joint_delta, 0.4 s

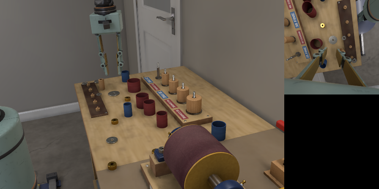R joints 66 23 128 -2 28 -44, 252 -520 900, -1 -2 -100, 35 94 -2, 42. Torso joints 19. Base. Camera -930 -314 1300, 88 -24 -41, -29 -95 -6

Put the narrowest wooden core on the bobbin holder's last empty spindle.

R459491541519475523500 B500500500
